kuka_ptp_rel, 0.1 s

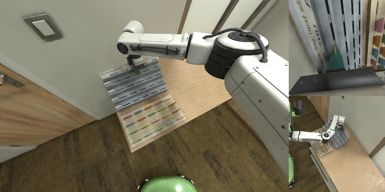R joints 13 80 -98 76 82 -80 -47, 923 203 141, 0 -1 -100, -93 -37 0, 1. Torso joints 520. Base. Head -4 62. Camera 506 190 595, 47 -4 -88, -8 -100 0

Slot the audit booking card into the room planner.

GRIP(15.9)
